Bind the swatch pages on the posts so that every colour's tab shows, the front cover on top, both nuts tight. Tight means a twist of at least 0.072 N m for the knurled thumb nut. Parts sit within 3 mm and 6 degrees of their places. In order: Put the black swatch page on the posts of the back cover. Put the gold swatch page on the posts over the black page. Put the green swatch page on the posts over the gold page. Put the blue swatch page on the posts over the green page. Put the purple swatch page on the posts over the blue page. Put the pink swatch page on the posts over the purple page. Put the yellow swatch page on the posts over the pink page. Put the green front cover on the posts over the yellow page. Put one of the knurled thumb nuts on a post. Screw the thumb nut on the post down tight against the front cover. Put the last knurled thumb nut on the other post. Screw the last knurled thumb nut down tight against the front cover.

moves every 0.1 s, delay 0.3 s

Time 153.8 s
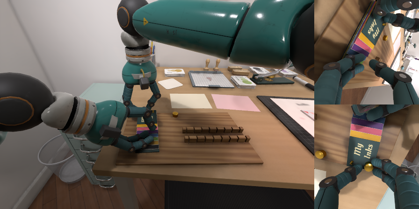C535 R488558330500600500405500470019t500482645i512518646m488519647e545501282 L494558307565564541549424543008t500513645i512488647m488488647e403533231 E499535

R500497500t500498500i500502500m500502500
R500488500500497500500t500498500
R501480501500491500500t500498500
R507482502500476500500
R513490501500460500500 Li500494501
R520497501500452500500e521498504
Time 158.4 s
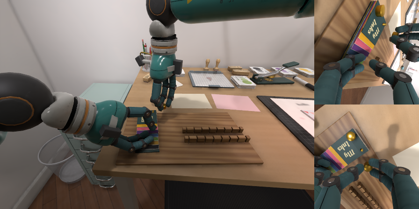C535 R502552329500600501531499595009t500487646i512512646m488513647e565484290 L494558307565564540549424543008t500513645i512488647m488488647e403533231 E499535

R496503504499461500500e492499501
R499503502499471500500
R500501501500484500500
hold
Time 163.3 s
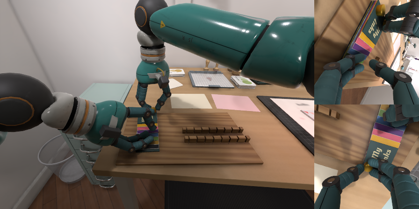C535 R497557331500600500404500471007t500487645i512511645m488512647e550508279 L494558307565564540549424543008t500513645i512488647m488488647e403533231 E499535

R500500500
Ri500495499m500490496
R500500500500500500500
hold
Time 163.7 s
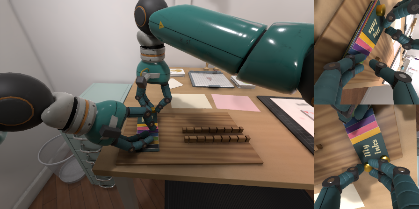C535 R497557331500600500405500530007t500487645i512511645m488512647e549509278 L494558307565564541549424543008t500513645i512489646m488488647e403533231 E499535

hold
Rt500505498i500497499m500495498
R500499500500496500500t500499500i500500499m500499500
R500499501500476500500t500498500i500502500m500502500e509490508 Li500493502
R500499501500454500500t500498500i500503500m500503500
R501499502500444500500t500497500i500504500m500504500
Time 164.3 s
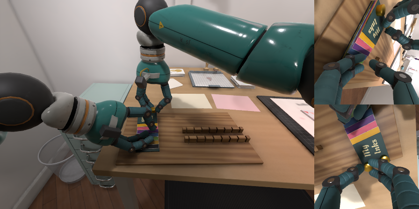C535 R497557331500600500405500530007t500487645i512511646m488512647e549509278 L494558307565564541549424543008t500513645i512488646m488488647e403533231 E499535

R500498502499441500500t500496500i500505500m500505500
R499498501499441500500
R499499501500442500500
R499502501500441500500 Li500494502
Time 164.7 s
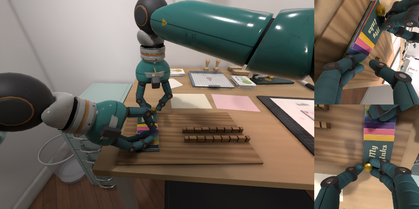C535 R497557331500600501404500474013t500484646i512514646m488515647e553505281 L494558307565564541549424543008t500513645i512488646m488488647e403533231 E499535

R498502501500441500500t500499500
R498502500500441500500e501493504
R499500500500441500500 Li500494502
R499499499499441500500
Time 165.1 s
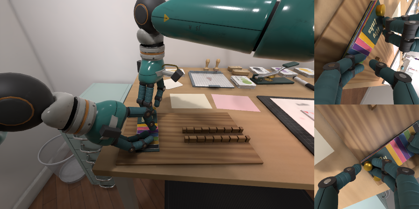C535 R496557332500600500458500409020t500481646i512518646m488518647e555499284 L494558307565564541549424543008t500513645i512488646m488488647e403533231 E499535

R499498500500441500500
R499498500500442500500
R499497499500441500500e502494503
R499498499500441500500
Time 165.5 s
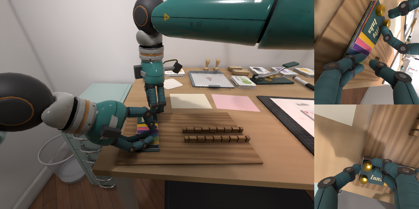C535 R496557331500600500544500410021t500480646i512518646m488519647e556496286 L494558307565564541549424543008t500513645i512488647m488488647e403533231 E499535

R500501498499442500500
R500503498499441500500
R500504498500441500500t500504500i500497500m500495499
R500504498500441500500t500504500i500496500m500494499 Li500495501
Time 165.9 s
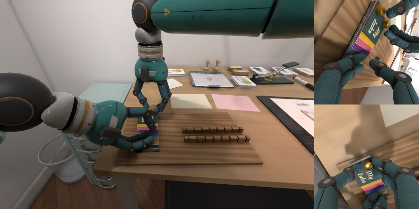C535 R495556331500600501597500476021t500481646i512518646m488519647e557492288 L494558307565564540549424543008t500513645i512488647m488488647e403533231 E499535

R500502499500441500500t500505500m500494500
R501500500499441500500t500505500i500496500m500495500e501496501
R501500500499449500500t500504500i500501500m500501500
R500500500500491500500t500501500i500499500m500499500
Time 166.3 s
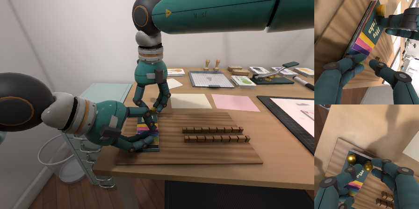C535 R495557330500600500580500560015t500484645i512517646m488516646e557489289 L494558307565564540549424543008t500513645i512488647m488488647e403533231 E499535

R499500501501535500500t500504498i500496499m500496499
R499501501500555500500t500507496i500492497m500492497
R499500501500559500500t500510495i500492497m500491496
R499500502500560500500
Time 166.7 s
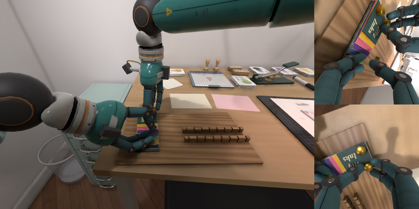C535 R496557330500600500535500594011t500487646i512516647m488514647e558488289 L494558307565565540549424543008t500513645i512488647m488488647e403533231 E499535

R499500502500561500500t500510496i500493498m500492497e497509496
R500500502500561500500
R501500502501560500500
R501500502501559499500
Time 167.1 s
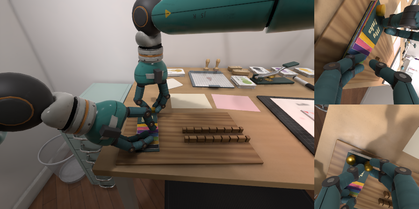C535 R495557331500600500593500536008t500488645i512514646m488512646e557490288 L494558307565564540549424543008t500513645i512488647m488488647e403533231 E499535

R501500501500559500500
R501500501500561500500
R501500501500560500500e497510495
R501500501500560500500
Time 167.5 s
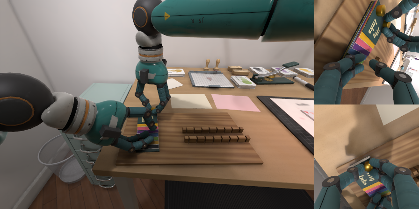C535 R495557331500600500580500440007t500488645i512513646m488512646e556494287 L494558307565564540549424543008t500513645i512488647m488488647e403533231 E499535

R501500500500560500500
R501500500500560500500
R501500499500560500500 Li500494501
R501499499500560500500e496512494
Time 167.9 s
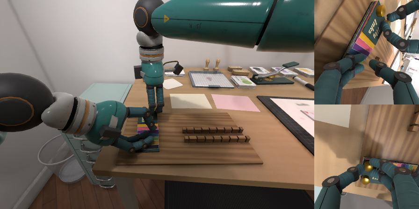C535 R496558332500600500514500401007t500488645i512514646m488512646e555497285 L494558307565564540549424543008t500513645i512488647m488488647e403533231 E499535

R501500499500560500500
R500500498500560500500
R500500498500560500500t500507497i500495498m500495498
R500500498500560500500t500503499i500498499m500498499 Li500494502
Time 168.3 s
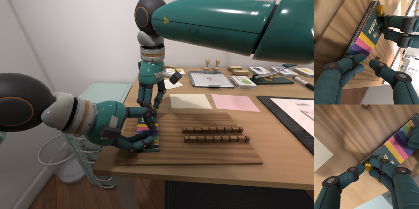C535 R497557332500600500431500427007t500488645i512513646m488511646e554502283 L494558306565564540549424543008t500513645i512488646m488488647e403533231 E499535

R499500499500556499500t500499500i500501500m500501500
R499500499500534499500t500498500i500502500m500502500
R500500500500512500500t500497500i500504500m500503500
Rt500497500i500505500m500504500
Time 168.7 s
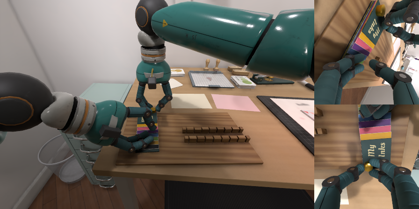C535 R497558331500600500400500509008t500488645i512513646m488512646e552506280 L494558306565565540549424543008t500513645i512488646m488488647e403533231 E499535

Rt500497500
Li500495502
R500500500500496500500i500504501
R499500500500475500500e502498501
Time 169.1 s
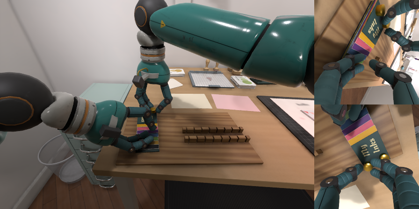C535 R497557331500600500408500538015t500484645i512516646m488516646e551507279 L494558307565565540549424543009t500513645i512488647m488488647e403533231 E499535

R499499501500453500500i500504501
R500498501500442500500
R500497502500440500500t500499500i500499500
R499498502500440500500m500501500 Li500495501
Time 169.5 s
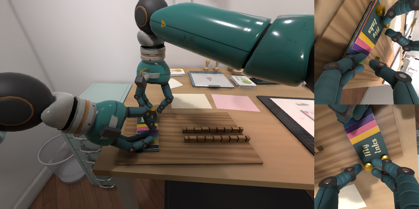C535 R497557331500600500403500524018t500482645i512518646m488517646e551507279 L494558307565565540549424543009t500513645i512488647m488488647e403533231 E499535

R499500502500441500500t500498500
R500502501499440500500e503493504
R499502500499439500500m500501500 Li500495501
R498502500500440500500
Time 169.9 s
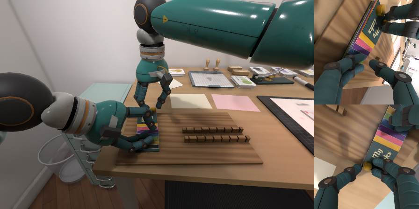C535 R496556331500600500420500440019t500482645i512520647m488517646e554502283 L494558307565565540549424543008t500513645i512488647m488488647e403533231 E499535

R498500501500440500500 Li500495501
R499499500500441500500
R499498499500440500500
R499498499500440500500
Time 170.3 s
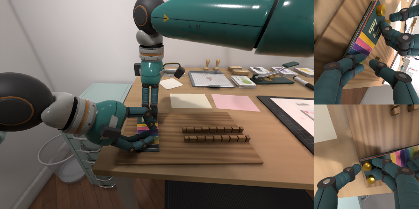C535 R496557331500600500497500400021t500480645i512519647m488518646e555498285 L494558307565564540549424543008t500513645i512488647m488488647e403533231 E499535

R499497499499439500500e501493503
R499498499499440500500 Li500494501
R499500499500440500500
R500501498500440500500
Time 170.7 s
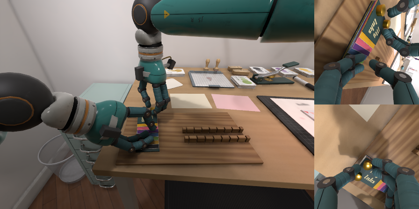C535 R495556331500600501582500443021t500480645i512519647m488518646e556493287 L494558307565564540549424543008t500513645i512489646m488488647e403533231 E499535

R500502498499440500500
R500503498499440500500 Li500494502
R501503499500440500500t500503501i500496500m500496500
R502503499500440500500t500504500i500495500e502498500
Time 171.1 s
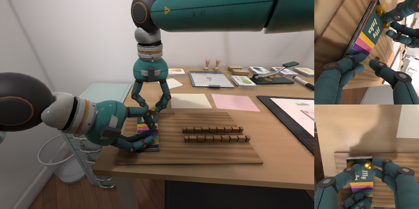C535 R495556330500600500596500529020t500481645i512519647m488518646e557489289 L494558307565564540549424543008t500513645i512489646m488488647e403533231 E499535

R501502500499440500500t500505500i500495500m500495500
R501501500499440500500t500505500i500499500m500495500 Li500494502
R501501500500448500500t500505500i500501500m500500501
R500500500500490501500t500505500m500501500
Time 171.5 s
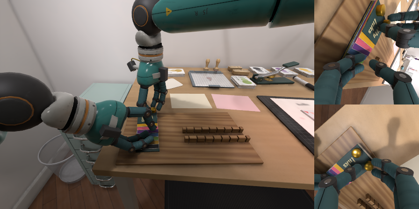C535 R496557330500600500548500588016t500483646i512517647m488516646e558488289 L494558307565564540549424543008t500513645i512488646m488488647e403533231 E499535

R498500500500534501500t500503500
R498500500500556500500t500503498i500495498m500494498
R499500501500559500500t500506497i500492498m500491497
R499500502500560500500t500510495i500490497m500488496e498509497
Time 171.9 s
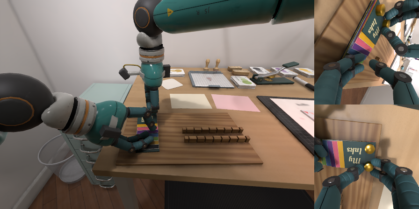C535 R496558330500600500499500600011t500488646i512517647m488515647e558487289 L494558307565564541549424543008t500513645i512488647m488488647e403533231 E499535

R499500501500560500500
R499500501500560500500m500491497
R499500502500560500500
R500500502500560500500
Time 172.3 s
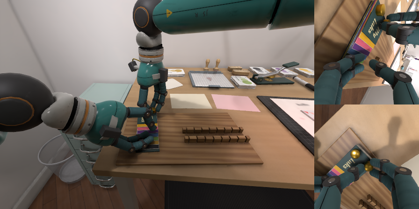C535 R495558330500600500569500573008t500488645i512514646m488512646e557489289 L494558307565564540549424543008t500513645i512488647m488488647e403533231 E499535

R500500502500560500500 Li500495501
R501500501500560499500e497509496
R501499501500560499500
R501500501500560500500
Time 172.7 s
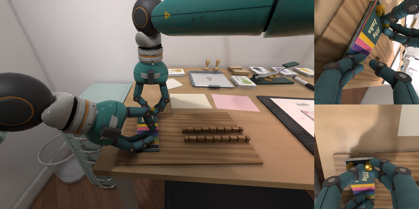C535 R495558331499600500600501492007t500489645i512514646m488512646e557492288 L494558307565564540549424543008t500513645i512488647m488488647e403533231 E499535

R500500501501560500500
R501500500501561500500
R501500500500560500500
R501500500500560500500e496512494
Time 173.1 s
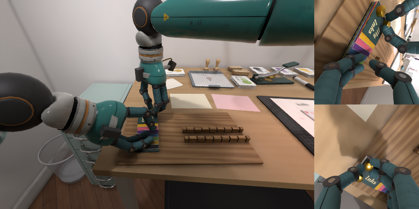C535 R496558331500600500546500411007t500489645i512514646m488512646e555496286 L494558307565564540549424543008t500513645i512488647m488488647e403533231 E499535

R501500499500560500500
R501500499500559500500
R500500499500560500500
R500500498500560500500
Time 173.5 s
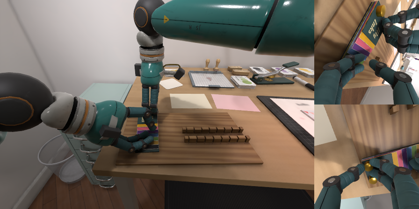C535 R496558332500600500469500405007t500488645i512514646m488511646e555499284 L494558306565565540549424543008t500513645i512488647m488488647e403533231 E499535

R500500498500560500500t500508497i500495498m500494498
R500500498500561500500t500503499i500498499m500498499
R499500498500556500500t500499500i500501500m500501500e492512491
R499500499500535500500t500498500i500502500m500502500
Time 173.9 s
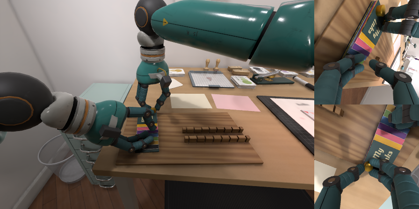C535 R497558331500600500403500474007t500488645i512514646m488511646e553505281 L494558306565565540549424543008t500513645i512488647m488488647e403533231 E499535

Rt500497500i500504500m500503500
R500500500t500496500i500505500m500504500
Rt500495499i500506500m500505499 Li500495502
Rt500496500i500507501m500504500
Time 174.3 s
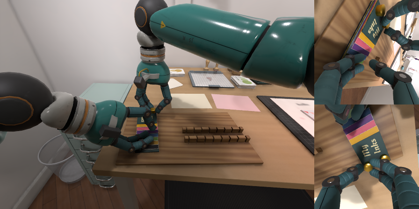C535 R497558330500600500407500537011t500486646i512515646m488513647e550508279 L494558306565565540549424543008t500513645i512488647m488488647e403533231 E499535

R500500501500496500500i500507501m500502500
R499500501500475500500i500507501
R499499501500453500500i500507501 Li500496501
R500498501500443500500i500507502
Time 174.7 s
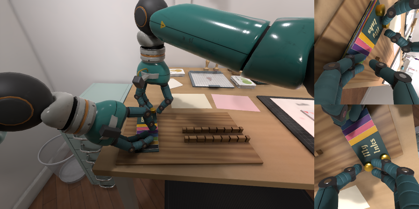C535 R497558330500600500408500538019t500481645i512517646m488518646e550508279 L494558307565565540549424543008t500513645i512488647m488488647e403533231 E499535

R500497502500440500500i500502501
R500498502500439500500i500496500
R499500501500440500500
R499502501500441500500i500495499e502492504
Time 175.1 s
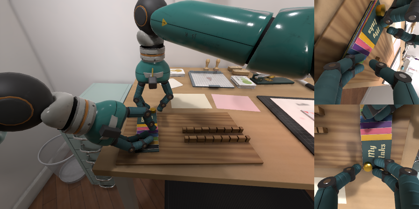C535 R496557331500600500402500482023t500481646i512523647m488519647e553504281 L494558307565565540549424543008t500513645i512488647m488488647e403533231 E499535

R499502501500440500500
R499502501500440500500
R499501500500440500500i500499500
R498499499499440500500
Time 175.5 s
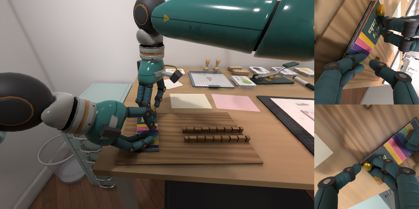C535 R496557331500600500453500412021t500481646i512520647m488518646e555500284 L494558307565565540549424543008t500513645i512488647m488488647e403533231 E499535

R498498499500440500500e500493504 Li500495501
R499497499500440500500
R500497499500441500500
R500497500500440500500 Li500495501
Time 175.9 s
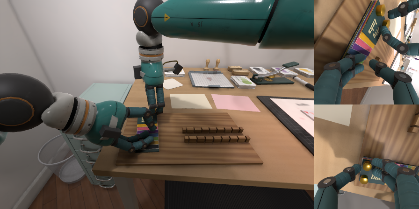C535 R495557331500600500540500408021t500481646i512519646m488518646e556495286 L494558307565564540549424543008t500513645i512488647m488488647e403533231 E499535

R499500498500440500500
R499501498499439500500
R500503498499439500500e501497502
R501504499500440500500t500498500
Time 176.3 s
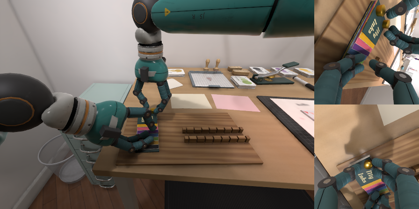C535 R495556331500600500596500473020t500481646i512518646m488518646e557492288 L494558307565564540549424543008t500513645i512488647m488488647e403533231 E499535

R501504499500440500500t500504500i500496500m500496500 Li500494501
R501502500500440500500t500505500m500495500
R501502499500440500500i500495500
R501501500500440500500t500505500i500495500m500498500 Li500494502
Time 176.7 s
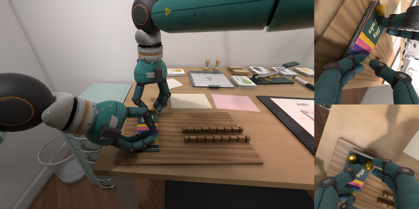C535 R495557330500600500574500567020t500481645i512518646m488518646e558489289 L494558307565564540549424543008t500513645i512489646m488488647e403533231 E499535

R501500500499448500500t500505500i500501500m500501500
R500500500499490500500t500505500i500501500
R499500500500534500500t500502499i500497499m500497499e499507497
R498501500500555500500t500505497i500492498m500493498
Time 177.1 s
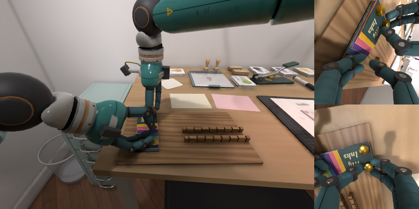C535 R496557330500600500505500600012t500486646i512515647m488514647e558486290 L494558307565564540549424543008t500513645i512488646m488488647e403533231 E499535

R499501501500559500500t500508495i500489496m500489496
R499500501501560500500t500509496
R498500501501561500500t500510496i500491497
R499500501500561500500i500492497
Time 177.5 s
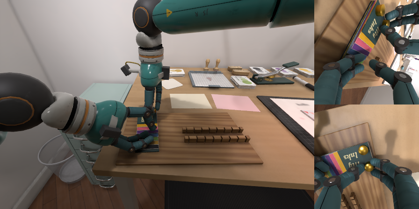C535 R496558330500600500541501591009t500488645i512514647m488514646e557489289 L494558307565564541549424543008t500513645i512488647m488488647e403533231 E499535

R499500501500560500500m500493498
R500500501500560500500e498509497
R500500501500560500500
R501500501500561500500
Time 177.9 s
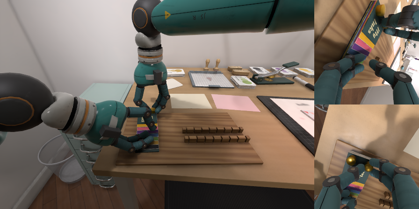C535 R495558330500600500593500536007t500489645i512513646m488513646e557490288 L494558307565564540549424543008t500513645i512488647m488488647e403533231 E499535

R500500501500560500500
R500500501500560500500
R501499500500560499500
R501499500500560500500e498511495
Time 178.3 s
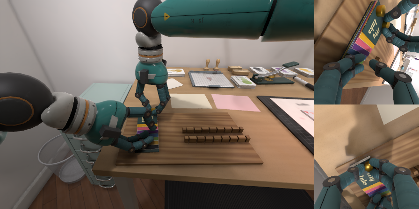C535 R495558331500600500586500449007t500488645i512513646m488513646e556494287 L494558307565564540549424543008t500513645i512488647m488488647e403533231 E499535

R501500500500560500500
R501500499500560500500
R501500499500560500500 Li500494502
R500500499500560500500
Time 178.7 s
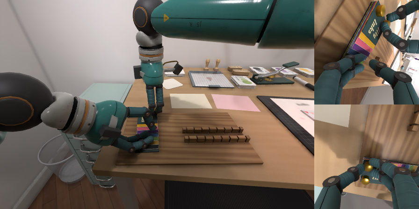C535 R496558331500600500503500400007t500488645i512513646m488512646e555498285 L494558306565565540549424543008t500513645i512488647m488488647e403533231 E499535

R500500498500560499500
R500499498500560500500e494512492
R500499498501560500500t500508497i500494498m500495498
R499500498500560500500t500503499i500498499m500498499
